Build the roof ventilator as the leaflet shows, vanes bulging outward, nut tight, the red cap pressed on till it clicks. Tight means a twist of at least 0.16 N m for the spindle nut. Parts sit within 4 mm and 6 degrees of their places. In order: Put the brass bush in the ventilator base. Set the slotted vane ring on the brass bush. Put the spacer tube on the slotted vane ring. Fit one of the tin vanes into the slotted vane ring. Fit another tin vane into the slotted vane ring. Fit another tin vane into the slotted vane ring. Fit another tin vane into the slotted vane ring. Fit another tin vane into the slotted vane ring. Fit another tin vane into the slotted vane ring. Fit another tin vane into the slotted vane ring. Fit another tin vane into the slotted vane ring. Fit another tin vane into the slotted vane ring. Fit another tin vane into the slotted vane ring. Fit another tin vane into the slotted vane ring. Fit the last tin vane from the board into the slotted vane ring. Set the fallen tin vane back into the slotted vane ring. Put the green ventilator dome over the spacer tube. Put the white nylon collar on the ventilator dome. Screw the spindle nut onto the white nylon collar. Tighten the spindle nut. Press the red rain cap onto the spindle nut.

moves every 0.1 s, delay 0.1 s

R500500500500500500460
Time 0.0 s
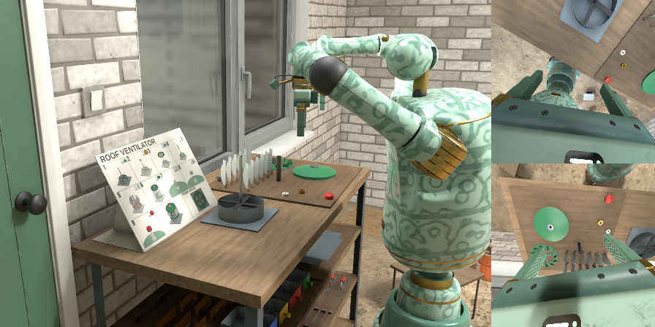C516 R569577704500600499486499401110e642522701 L540578606500600500515501599110e547529535

R499505497500497501460 L499500493500499500500
R496514494501493502460 L497500481500497500500
R492527488501487504470 L494499465501494500500
R488539483500481507500 L491499451501492500500
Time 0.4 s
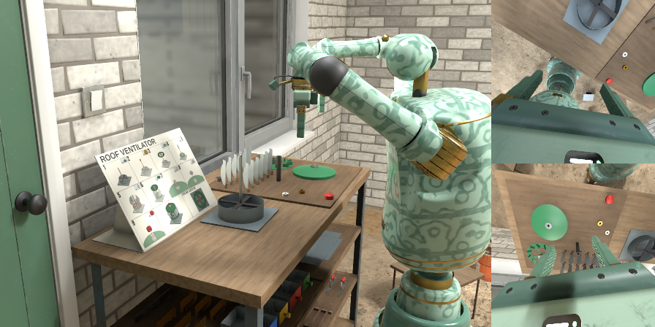C516 R568583701497600500496500400044e642526704 L539578599500600500511500599110e546529527

R486547479499476508500 L489499441500490500500
R485551478499474508500 L489499438499490500500
R484553476498474509500e489558527 L489499436499490500500
R484552475497474509500e487564523 L488499436499489499500
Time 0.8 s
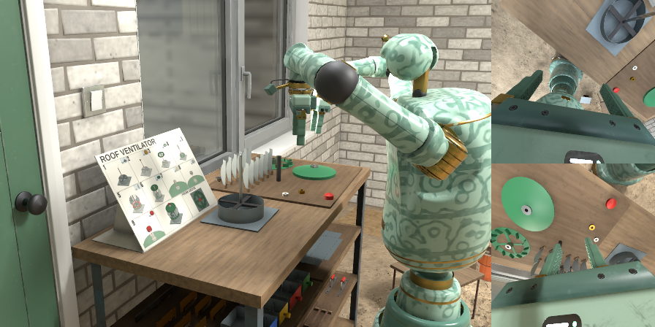C516 R562601694487599496527500404044e640540713 L535578578499600501499499600110e546530509

R485553474496473509500e487566517 L488499435499489499500
R486553475496473508500 L488499435499489500500
R486551475495474507500 L489500437499490500500
R487548476495476506500 L490500439499490500500
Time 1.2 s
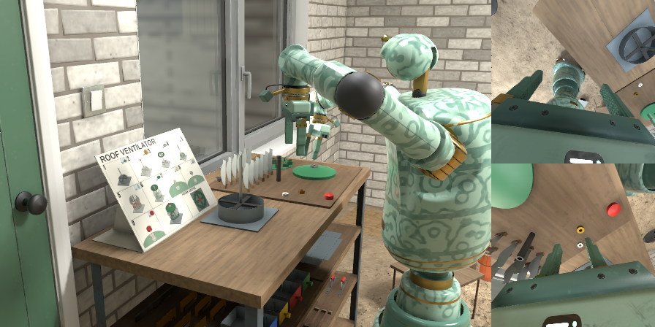C516 R555625682479596482565500424044e633573721 L529578548500600501481499598110e556534482

R490540482496481505500 L491500449499491500500
R494529489497489503500 L493499463499494500500
R499518496499495501500 L496499478498497500500
hold
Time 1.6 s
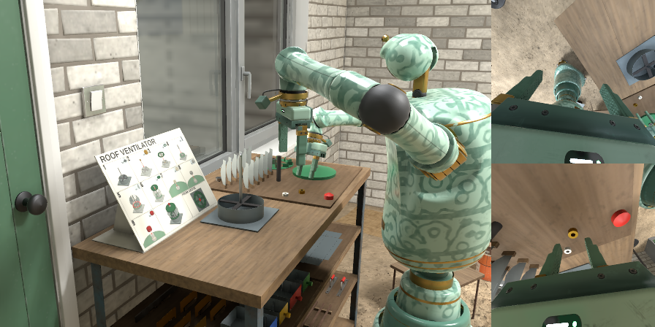C516 R552638676479594473578500437044e631587720 L526578533500600501473499596110e562538472

L500499498499499500500
R500499500
hold
hold
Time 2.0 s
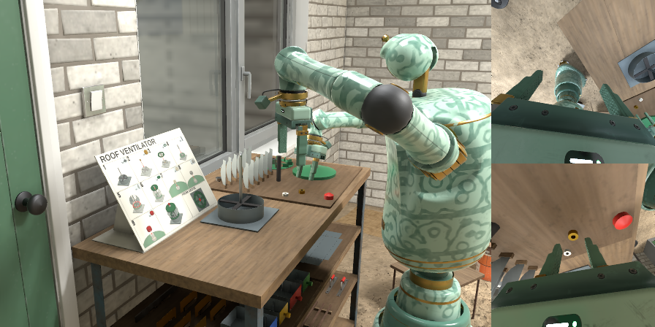C516 R552639676478594474578500438044e630589719 L526578531500600500472500596110e563538471

R499501498495500503500e506498500
R496502494489500508500e514487502
R494502491485500512500e518492500
R492504490484499513500e519512496
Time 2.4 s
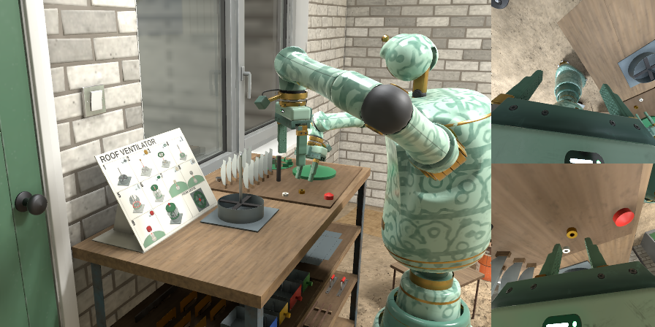C516 R550639674470587462578500438044e635586720 L526578531500600500472500596110e563538472

R493513491485500513500e522536489
R494519494488501511500e518543485
R497520497493500506500e511532488
R500517498
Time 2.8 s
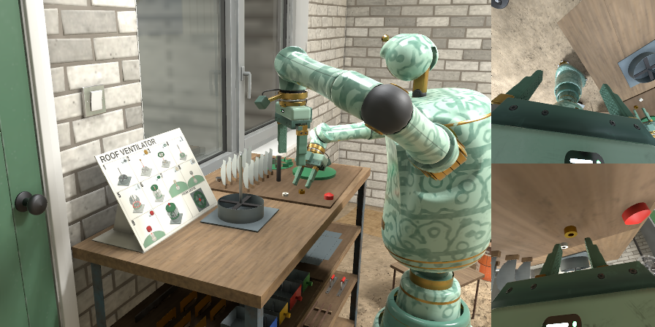C516 R548646672458574448578500438044e642600715 L526578532500600500472500596110e563537472

R500512499
R500507500500500500460
R501503500500501500460
R501500500500501500470
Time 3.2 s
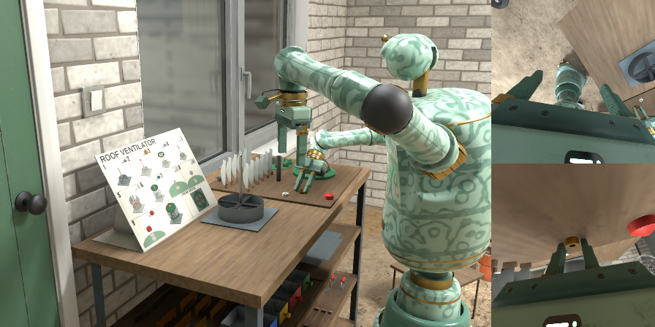C516 R548649672458574447578500438022e642603714 L526578531500600500472500596110e563537472

hold
R500497500 L500500500
R500488500
R496478497501500499500
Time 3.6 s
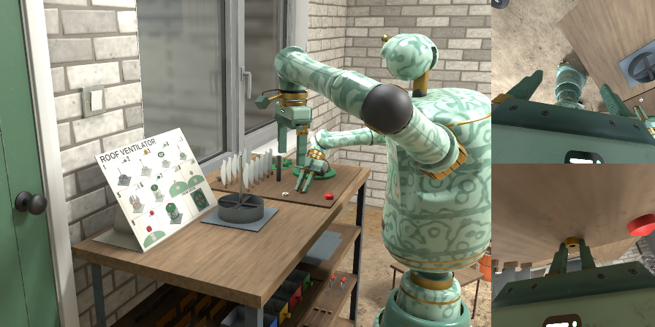C516 R548648672458574448578500437022e642601714 L526578532500600500472500596110e563538472

R488468491502501498500
R480463486503503498500e472485508
R475466483503504498500e466508499
R472472481503504497500e458528491
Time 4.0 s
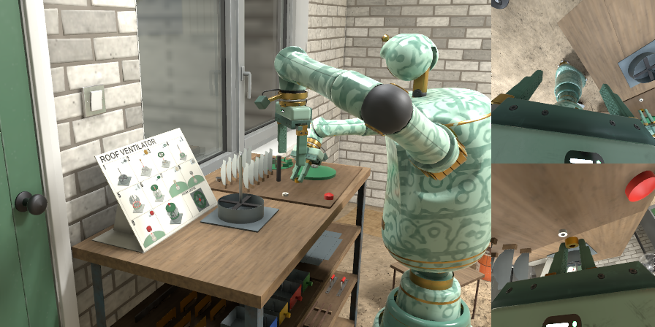C516 R541634667459578452576500435022e632597717 L526578531500600500472500596110e563537472

R468471479504504497500e447528486
R464465476504505497500e437514485
R461459473505505496500e430499484
R460458472505506496500e428488480
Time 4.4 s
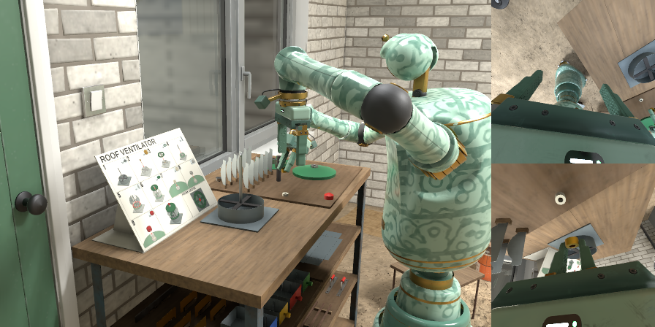C516 R526621657461583459572499430022e606604711 L526578532500600500472500596110e563537472

R460459473505506496500
R461459473505506496500
R460459472505506496500
R460459471504506496500
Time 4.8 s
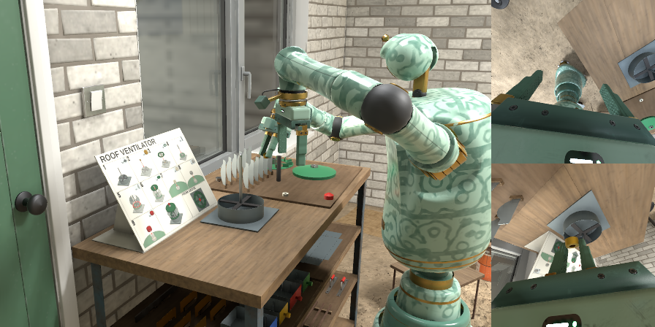C516 R512607647464588468566500425022e585597703 L526578532500600500472500596110e563537472

R462461473504505496500
R466463476504505496500
R473472480503504497500
R482486486501503499500
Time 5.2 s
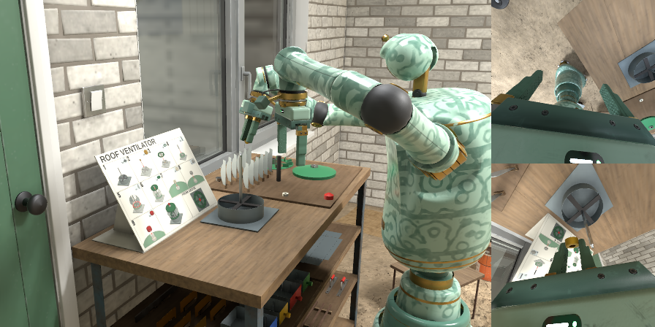C516 R496591636469592476561500421022e565580688 L526578531500600500472500596110e563537472

R490497493500502500500
hold
hold
R501500500
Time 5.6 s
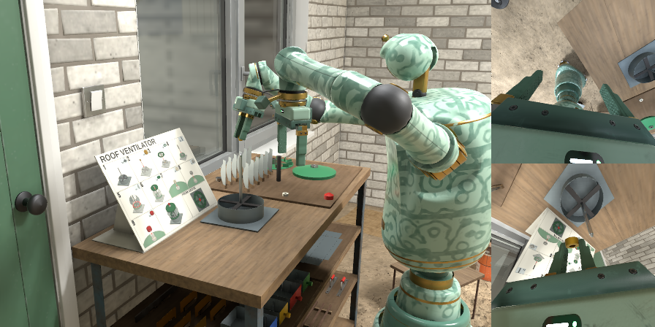C516 R492590633469593478559500419022e561575681 L526578532500600500472500596110e563537472

hold
R500501495498500502500
R499501486494500508500e501518500
R499503477490500513500
R499506471488500517500
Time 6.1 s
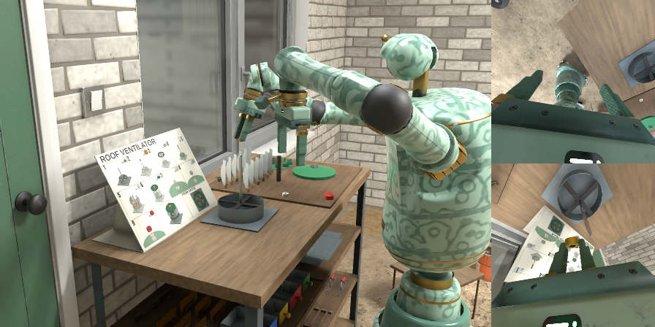C516 R492590629463589473559500419022e561582682 L526578531500600500472500596110e563537472

R499509473489500516500
R500512481491499512500
R500512490495499506500
R501507496
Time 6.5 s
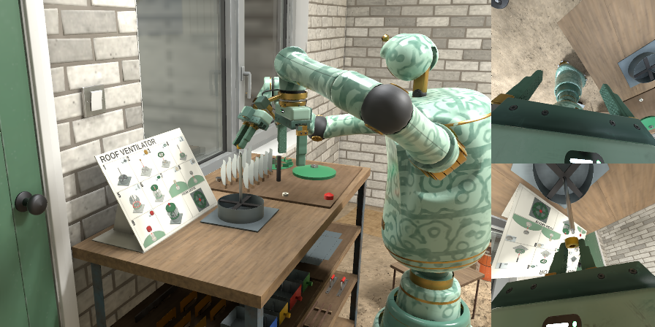C516 R492595620447575461559500420022e565595682 L526578531500600500472500596110e563537472

R501501499499500501500
hold
hold
hold
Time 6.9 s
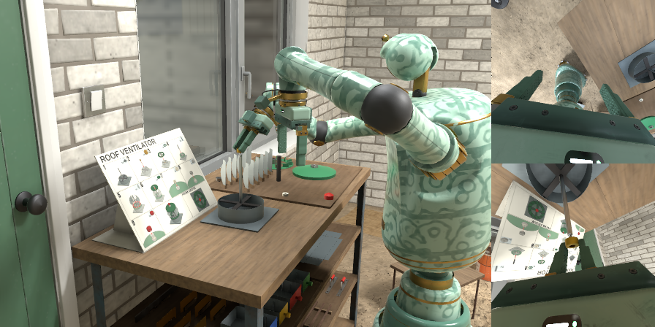C516 R492596619446574460559500420022e565596682 L526578531500600500472500596110e563537472

hold
R501500500
R501502501
R501504501
R501504500
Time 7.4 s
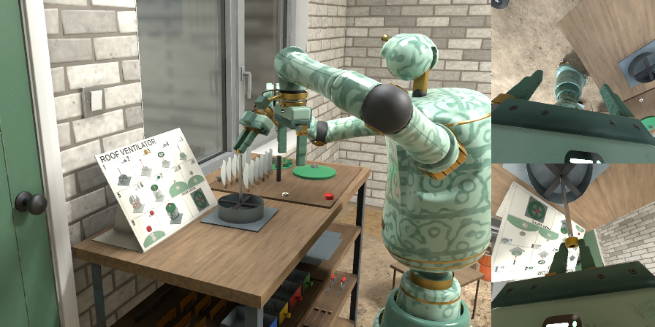C516 R492597620446574460559500419022e566597682 L526578531500600500472500596110e563537472

R501504499
R501504500
R501505500
R500504500
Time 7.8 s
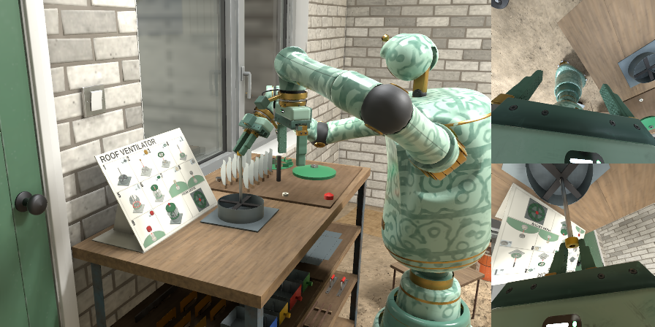C516 R492598620446574460559500419022e566597682 L526578531500600500472500596110e563537472

R500504500
R501504500
R501503500
hold
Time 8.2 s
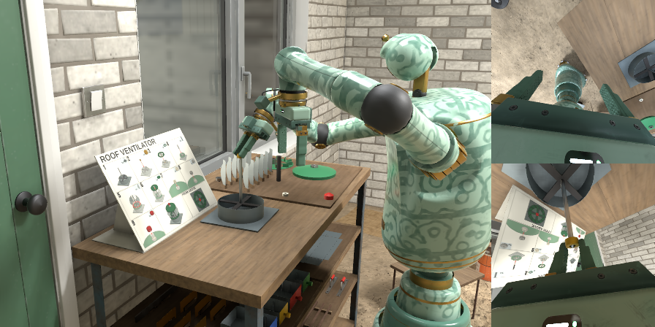C516 R492600620446574460559500419022e566599683 L526578531500600500472500596110e563537472

R501500500
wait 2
R500504500
R500515500
R501526500
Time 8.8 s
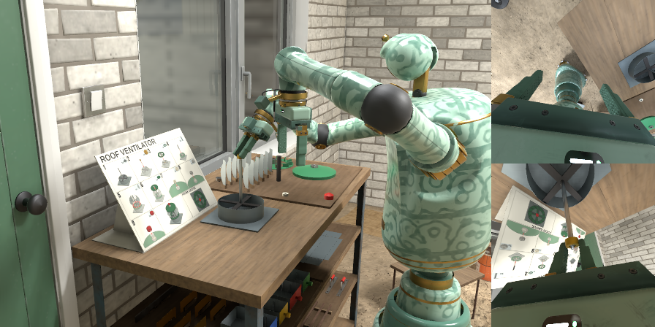C516 R492601620446574460559500420022e567599683 L526578531500600500472500596110e563537472

R501534500
R501538500
R501539500501500500500
R501540501
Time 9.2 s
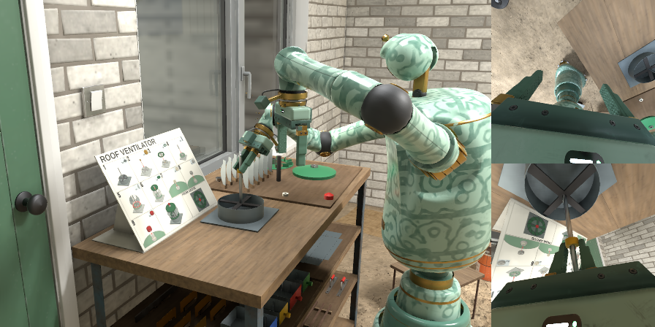C516 R492617620446574460559500419022e572610682 L526578531500600500472500596110e563537472

R501540501
R501538500
R501531500
R501524500
